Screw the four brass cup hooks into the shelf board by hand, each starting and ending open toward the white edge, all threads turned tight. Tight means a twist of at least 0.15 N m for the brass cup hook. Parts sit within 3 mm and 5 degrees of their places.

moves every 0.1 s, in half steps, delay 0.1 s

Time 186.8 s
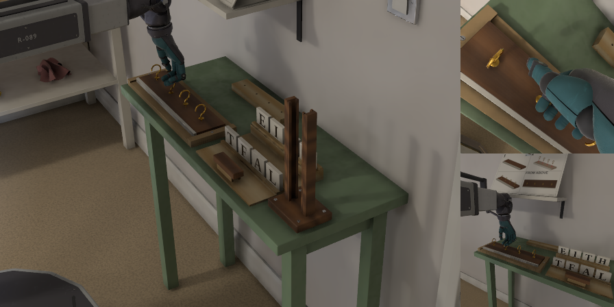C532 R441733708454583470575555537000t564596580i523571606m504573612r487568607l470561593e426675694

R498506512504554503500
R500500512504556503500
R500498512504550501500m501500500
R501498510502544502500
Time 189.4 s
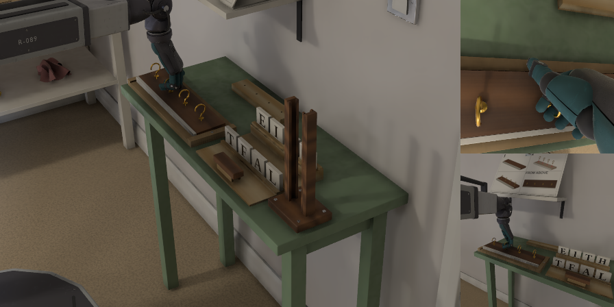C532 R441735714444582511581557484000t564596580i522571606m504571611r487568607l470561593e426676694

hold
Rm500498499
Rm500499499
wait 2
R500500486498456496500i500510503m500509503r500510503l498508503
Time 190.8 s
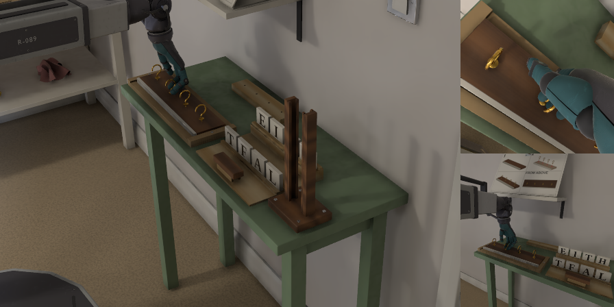C532 R442735708453584472577554534000t564596580i524589610m504593616r486587611l468576596e426676694

R511502505
R509500505
R508498503m501509500
R508488501
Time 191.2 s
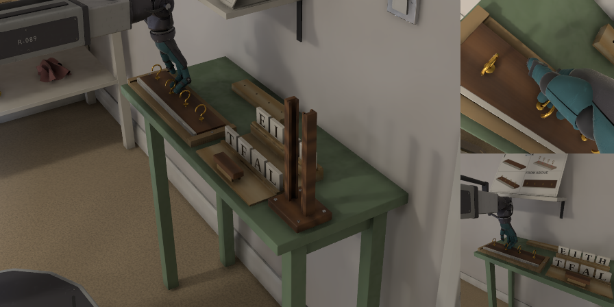C532 R443735709453584472577554534000t564596580i524589610m505598615r486587611l468576596e427675695

R506480499m501505501
R502470500m500497501
R500462498m499491500
R498462496m499491500
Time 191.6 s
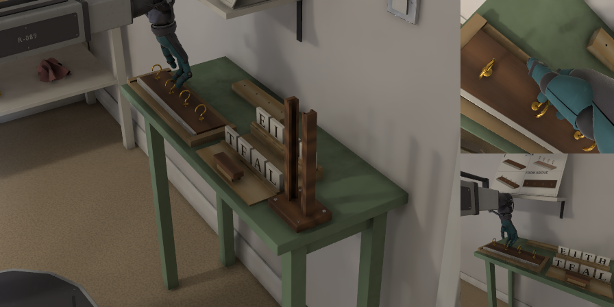C532 R444729709453584473577554534000t564596580i524589610m505599616r486587611l468576596e428670695

R496464497500500502500
R498478498
Rm500499500
hold
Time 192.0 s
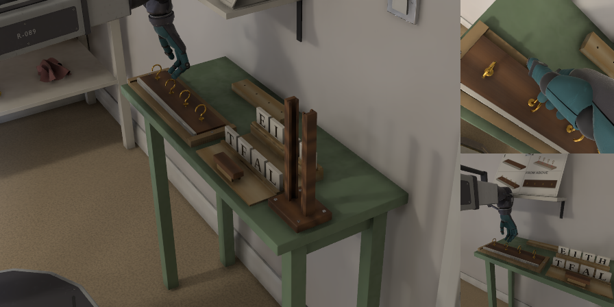C532 R443724709452584473577555534000t564596580i524589610m505593616r486587611l468576596e427666695

hold
R495500507i499489498m500488498r501489498l501491499
R486498520500498500500i499485497m500483497r501484497l502487498
R476496535500494500500i499485497m500483497r501485496l502487497
R470496546500492500500i500496499m500496499r500496499l500497499
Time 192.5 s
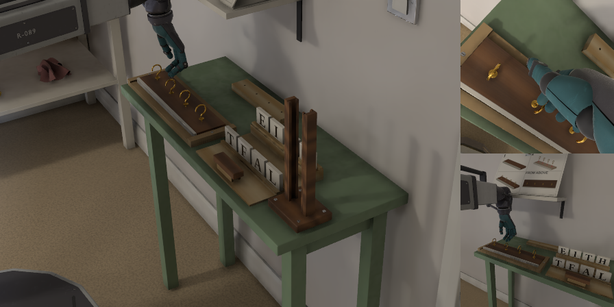C532 R441724712453584472576555535000t564596580i523578608m505581614r487575609l469567595e425666698

R464496551500492500500t499501500i500496499m500495498r500496499l500497499
R464498551500492500500t497502499i500495498m500495498r500495498l500497499
R471506542t496502499l501497499
R480512531t501499500i500498500m500498500r500498499
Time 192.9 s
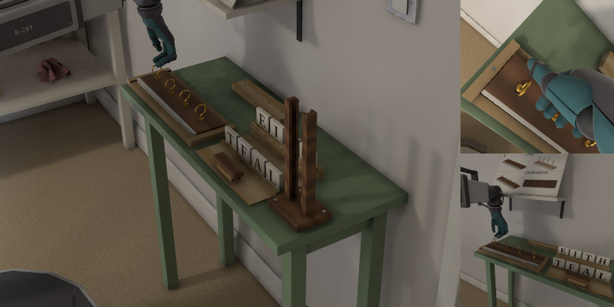C532 R433723723455584468574555539000t563597580i523571606m505573612r487569607l469562593e419666708

R488512518
R495510509m500501500
hold
R500500500500498500500
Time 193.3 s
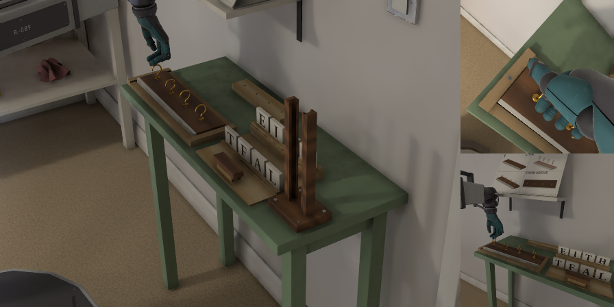C532 R431726727455584469574555539000t564596580i523570606m505573612r487568606l470561593e417668710

hold
hold
R504512499
R504526499
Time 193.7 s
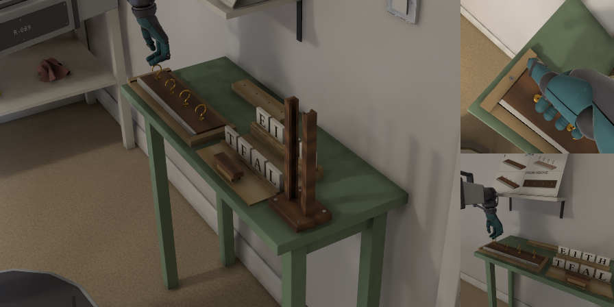C532 R430726727455584468574555540000t564596580i523570606m505573612r487568606l470561593e417668711

R502530498
R502526500502508500500
R499516510504542501500
R496506519507580505500
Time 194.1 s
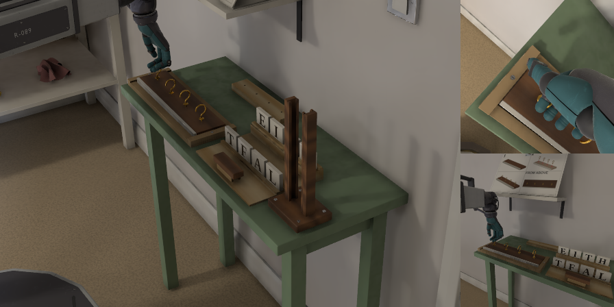C532 R431732727453584472576554535000t564596580i523570606m505572611r487568606l470561593e417673710

R499500524507596505500m500501501
R503498526505600505500
R509498525505600507500m501501501
R513498523505600507500i499501500
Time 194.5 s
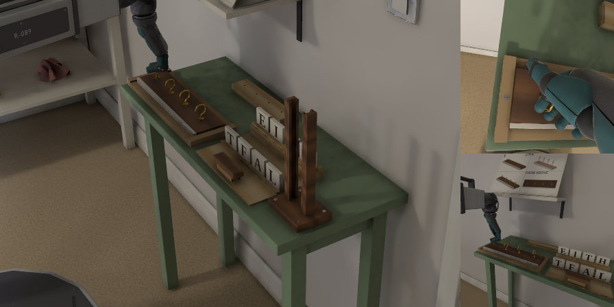C532 R430732735446582519577558473000t564595580i523570606m504573612r487568606l470561593e418673712

R519498520507602507500
R522498517507602509500m502500500
R524498511509600507500i498502500
R525498507511600505500
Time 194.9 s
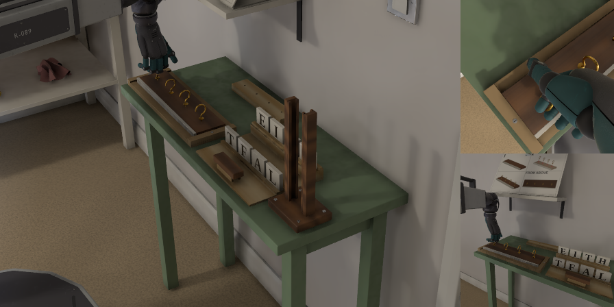C532 R434731740466578553542563434000t564595580i523570606m504574612r487568606l470561593e419673712

R527500503511600505500m502499500
R528500496510602503500m501498499
R525500493510602501500
R523500491508590501500
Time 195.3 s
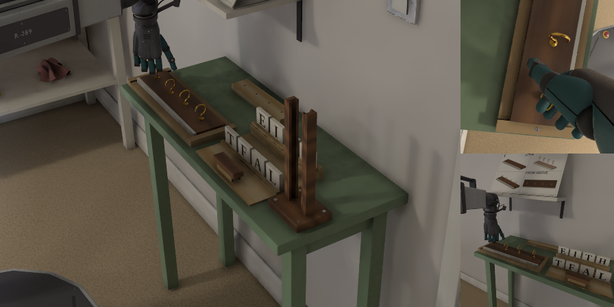C532 R441730741513573567486568428000t564595580i522570605m505574612r487568606l470561593e418673710

R509502495504530501500m501497499
R496500502500472500500
R494490503498466498500
R498476500500486500500i500502500m500498499
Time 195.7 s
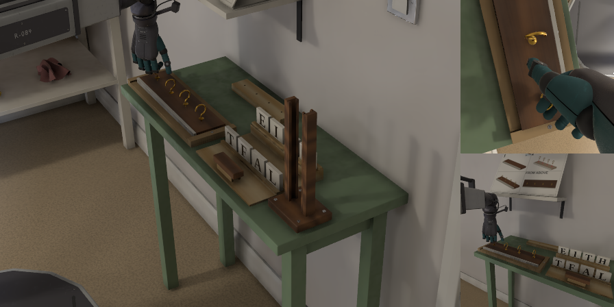C532 R443730741521573566477569431000t564595580i522571606m506573612r487568606l470561593e418672710

R502470498
R500472500500492500500
R492484501496454499500i500499500
R482496502492416499500i501498500m499501500
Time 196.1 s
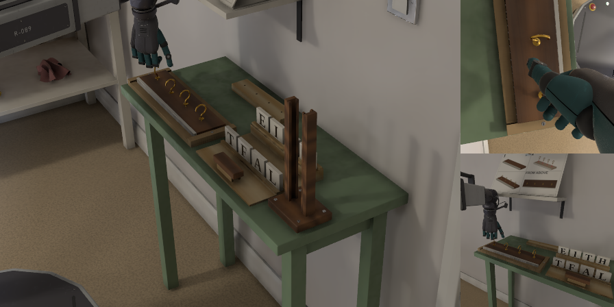C532 R442724741515573567484568429000t564595580i522573606m506571611r487568606l470561593e418668710

R478502499490398499500
R475502497492396497500
R477502491491394495500m500501501
R478502485491394493500
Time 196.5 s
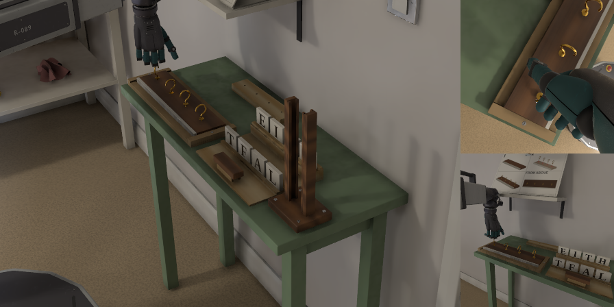C532 R435725740468578555540563433000t564595580i523571606m505572611r487568606l470561593e419668712

R481502480493394493500
R485502476495394493500
R491502473495394493500
R496502472495394495500
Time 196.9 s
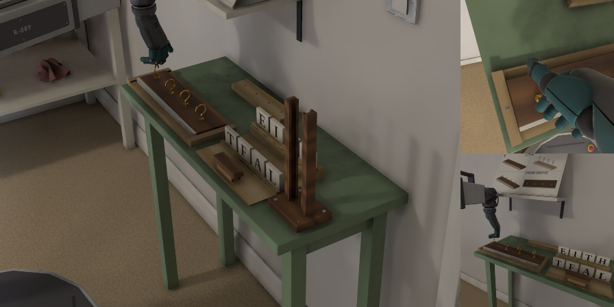C532 R430726734444582513580557480000t564595580i523571606m505573612r487568606l470561593e417668711

R502502471495394495500
R506502471493394495500
R511500474491394495500
R517500478491394495500
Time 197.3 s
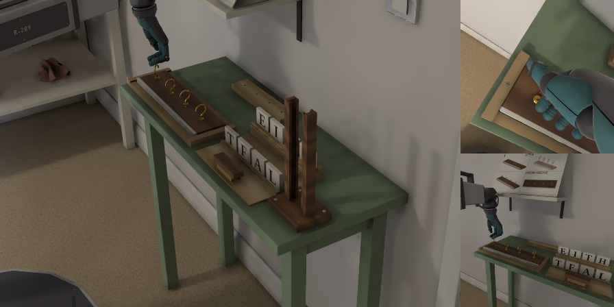C532 R431726727456584467573555542000t564595580i523571606m505573612r487568606l470561593e417668711

R522498481491394495500
R522498483491402495500
R515498490494438497500
hold
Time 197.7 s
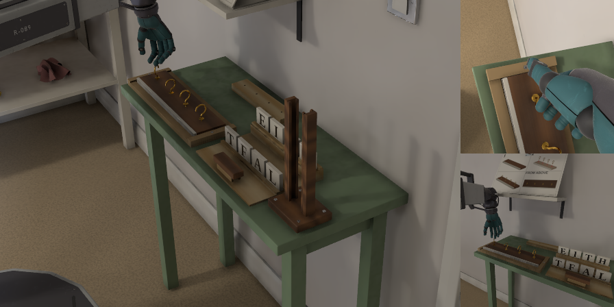C532 R436726722494581442529557577000t564595580i523571606m505573612r487568606l470561593e417668711

hold
R502500498
R502502498
R502512498
R502524500
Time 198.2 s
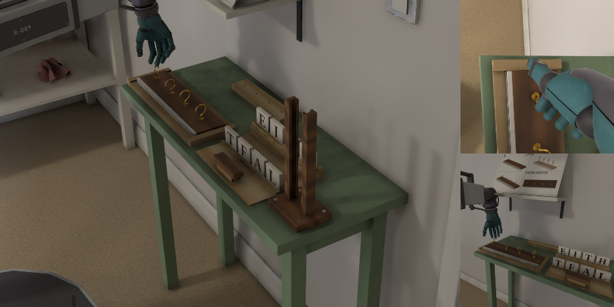C532 R437726722496581442527557578000t564595580i523571606m505573612r487568606l470561593e417669711

R502528500
R500526500500506500500
R492516503504542501500
R483508508509580505500
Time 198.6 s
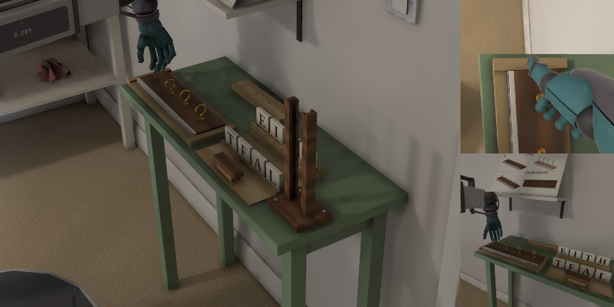C532 R436732722493581442531557576000t564595580i523571606m505573612r487568606l470561593e417673711

R482502514511598505500m500500499
R484500518509600505500
R489500522509602507500
R493500523509602507500m501500500
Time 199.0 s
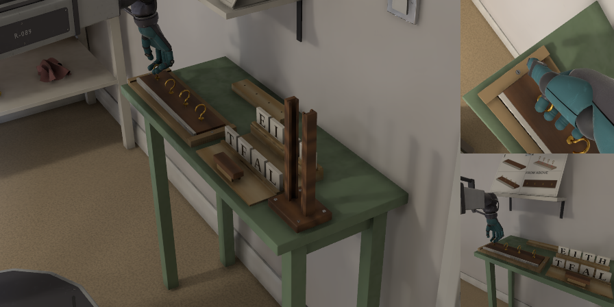C532 R431732727456584467573555541000t564595580i523570606m504573611r487568606l470561593e417673710

R497498525507602505500i499501500
R501498526505602505500m502500501
R509498525505602505500i498500500
R513498525505604507500
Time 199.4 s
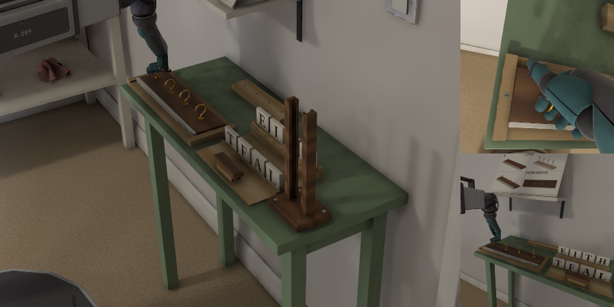C532 R430732734444582512580557482000t564595580i523571606m504573612r487568606l470561593e418673712

R519498522507602509500
R522498517507602507500
R524498511509602507500
R525496507511602505500i499500501
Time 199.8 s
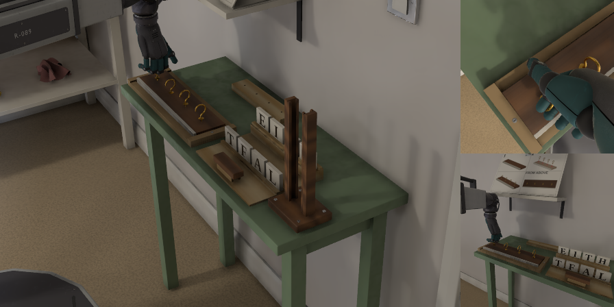C532 R435731740470577556537563432000t564595580i522571606m505574612r487568606l470561593e419673711

R527498503510604503500m502499499
R528498498510604503500
R527498493508602501500m501498499
R523498491506590501500i499500500
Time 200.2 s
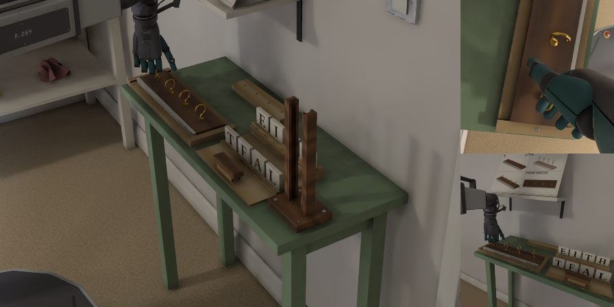C532 R441731741512573567486568428000t564595580i522571606m505574612r487568606l470561593e418673710

R509500495504532499500m501497499
R496498502500472500500
R494488503498464500500
R500476500m500498499
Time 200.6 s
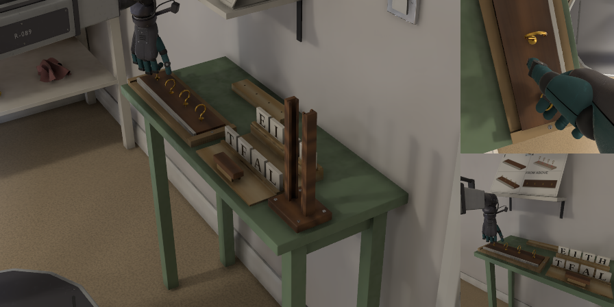C532 R442730741519572566479569431000t564595580i522571607m506573612r487568606l470561593e418672710

R502470498i500500499m500498499
R500472500500492500500
R492486501496456499500i501500500m499501500
R482498502492416499500i501500500
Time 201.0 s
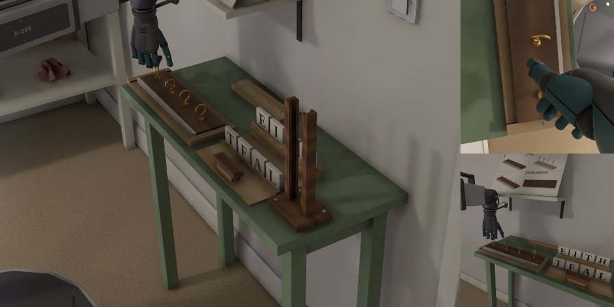C532 R442725741514573567484569429000t564595580i522571606m506571611r487568606l470561593e418668710

R478502501490398499500m499502501
R475502495490396497500
R476502489491394495500
R478502485493394495500
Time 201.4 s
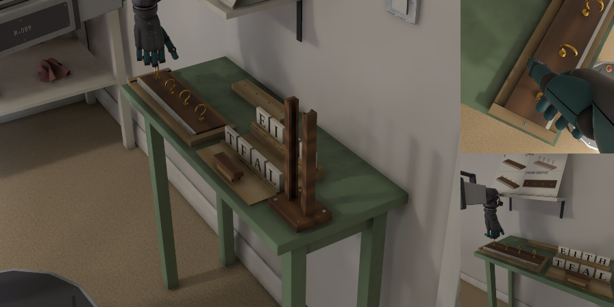C532 R435725740468578554540563433000t564595580i522571606m505573612r487568606l470561593e419668712

R481502480493394493500
R485502478495394491500
R491502475495394493500
R496502472495394495500
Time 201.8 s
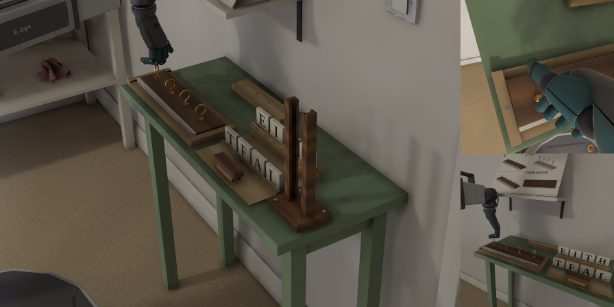C532 R430726734445582513580557480000t564595580i522571606m505573612r487568606l470561593e417668711

R502502471495394495500
R506500471493394495500
R511500472491394495500
R517500476491394495500
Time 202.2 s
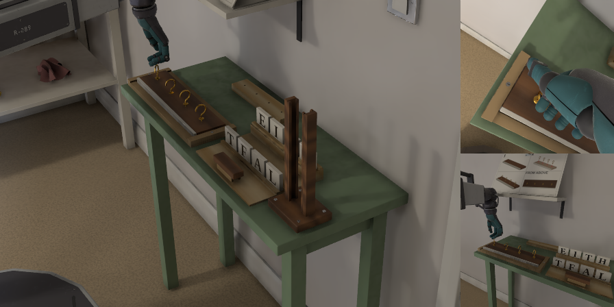C532 R431726727456584467573554542000t564595580i522571606m505573612r487568606l470561593e417668710

R522500481489396495500
R522498485491402495500
R515498490496438497500
R507498495498478498500
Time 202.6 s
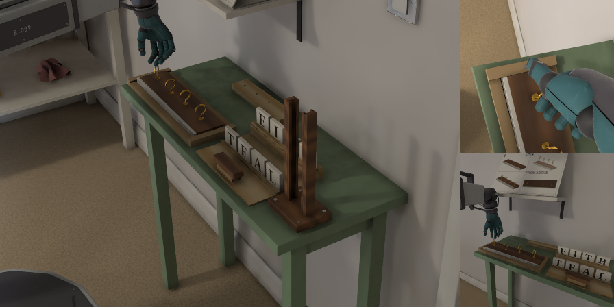C532 R436726722494581442529557577000t564595580i522571606m505573612r487568606l470561593e417668711

hold
hold
R500512498
R500526498
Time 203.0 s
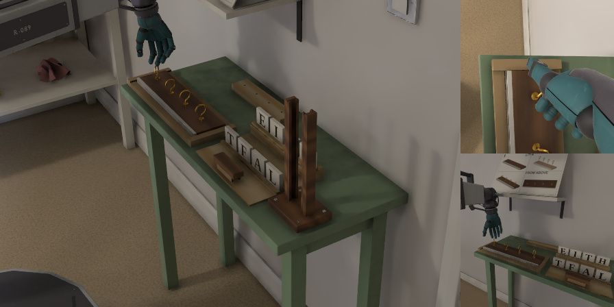C532 R437726722497581442526557578000t564595580i522571606m505573612r487568606l470561593e417669711

R502530498
R500526500502508502500
R493516505504542503500
R483506510507580505500
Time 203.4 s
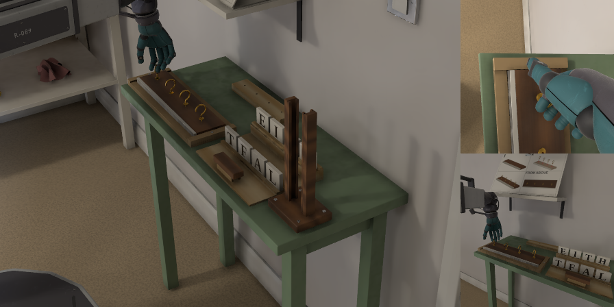C532 R436732722493582443531557576000t564595580i522571606m504573612r487568606l470561593e418673711

R482502514509598505500
R484500518509602505500m501500500
R489500522509602505500
R493500523509602505500
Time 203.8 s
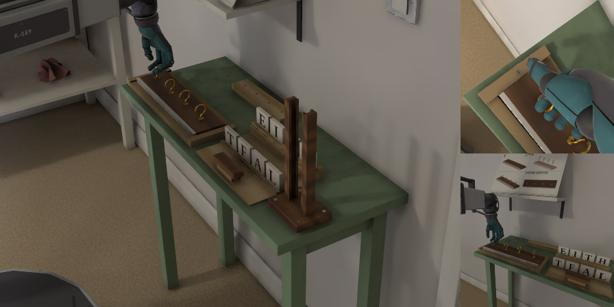C532 R431732727456583467573555541000t564595580i523570606m504573612r487568606l470561593e417673711

R497500525507602505500i499501500m502500500
R501500526507602505500
R507500525505604507500
R513498525505602509500i498501501m502499500
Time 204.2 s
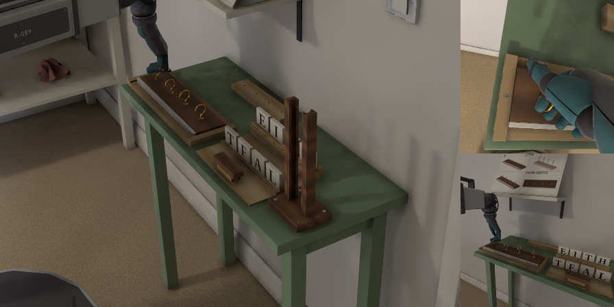C532 R430732734445582512580557482000t564595580i523571606m505573612r487568606l470561593e418673711

R519498522507602509500
R522498517507602507500
R524498511509602507500m501499499
R527500507511602507500i499500500
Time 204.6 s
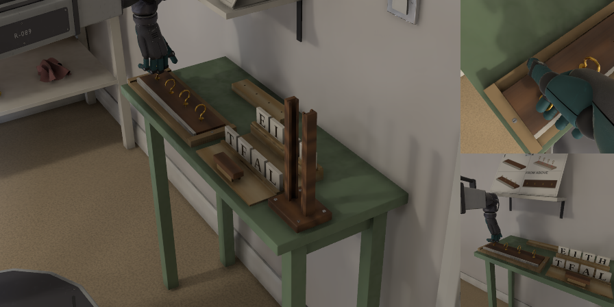C532 R434731740466578552543562435000t564595580i522571606m505574612r487568606l470561593e419673711

R527500503511602505500
R526500499510602503500m500498499
R525498493510604501500
R523500491508592501500
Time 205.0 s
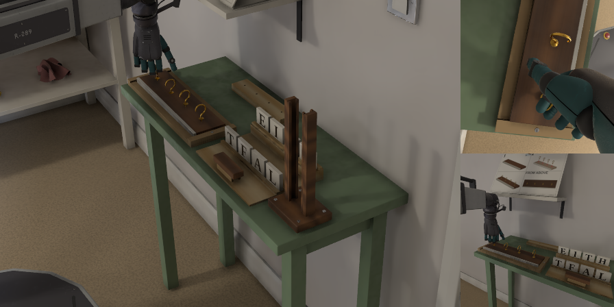C532 R441731741512573567487568428000t564595580i522570606m505574612r487568606l470561593e418673710

R510502497504532501500
R496500502500472500500i500502501m501497499
R494490503498466498500
R498476500i500502501
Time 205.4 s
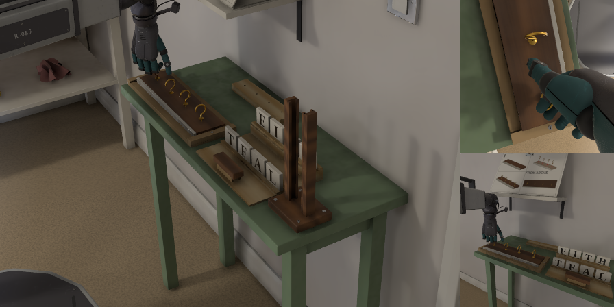C532 R443730740521573566477569431000t564595580i522571606m505572611r487568606l470561593e418672710

R502470500500496500500
R502472500500492500500i500500499
R492484501498456500500m499501500
R482498502494416501500i501499499m499502501
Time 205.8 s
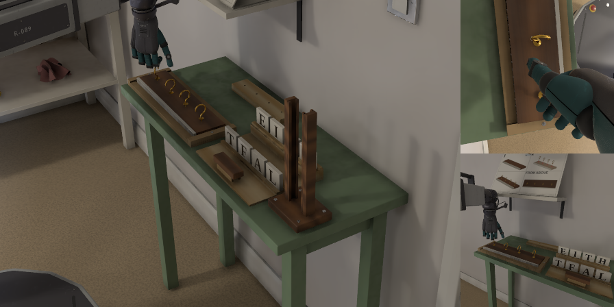C532 R442725741515573567484568429000t564595580i522572606m506571611r487568606l470561593e418668710

R478502499490398499500
R475502495490394497500
R476502489491394495500
R478504485493394493500
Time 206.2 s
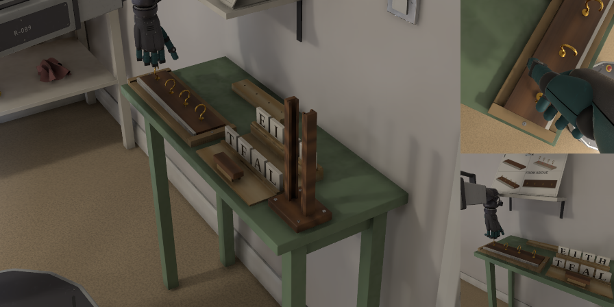C532 R435725740468578554540563433000t564595580i523571606m505573612r487568606l470561593e419668712

R481502480493394493500
R485502478495394493500
R491502475495394493500
R496502470495394493500
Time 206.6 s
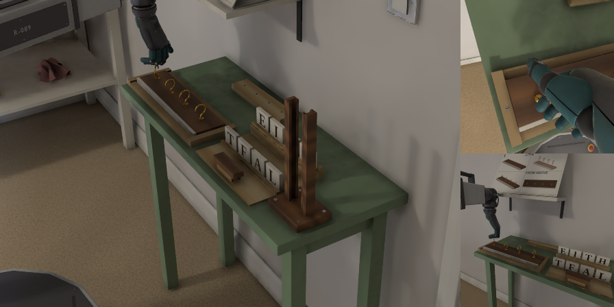C532 R430726733444582507582557488000t564595580i523571606m505573612r487568606l470561593e418668711

R502502471495394495500
R507500473493394495500
R511500474491394495500
R515500476489394495500
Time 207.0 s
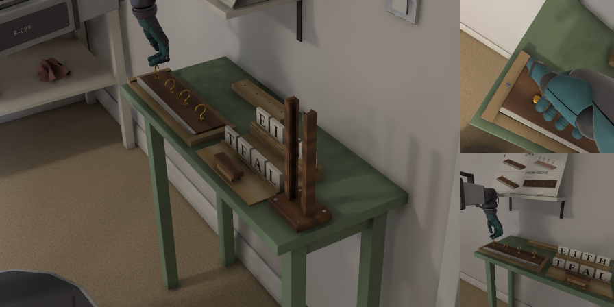C532 R431726727456584467573554542000t564595580i523571606m505573612r487568606l470561593e417668711

R522500479489394495500
R522498483491402495500
R515498490496440497500
R507498495498478500500
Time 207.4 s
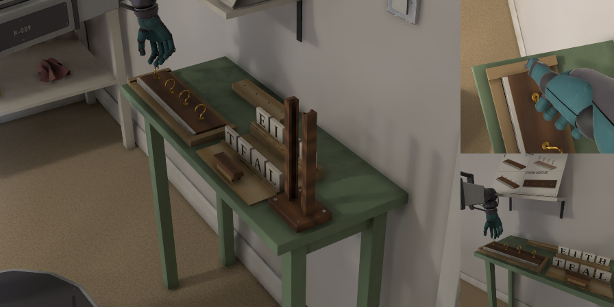C532 R436726722494581442530557577000t564595580i523571606m505573612r487568606l470561593e417668711

hold
R502500500
R502502500
R502512500
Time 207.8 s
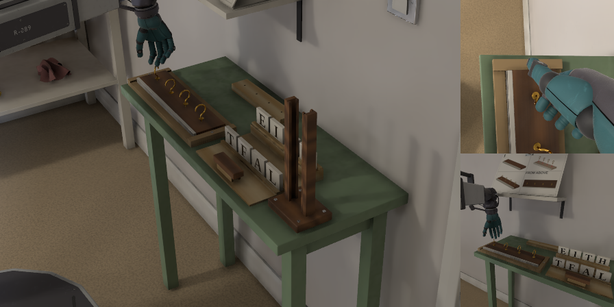C532 R437726722496581441526557578000t564595580i523571606m505573612r487568606l470561593e418668711

R502524498
R500528498
R500526500502506500500
R493516505504542501500
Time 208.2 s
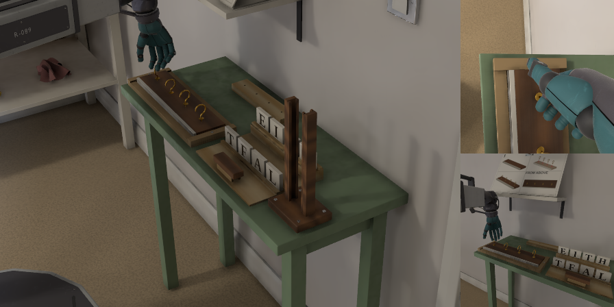C532 R437731722496581441527557577000t564595580i523571606m505573612r487568606l470561593e417673711

R483508508509580505500
R482502514509598505500
R484500518509602505500
R489500522509602505500
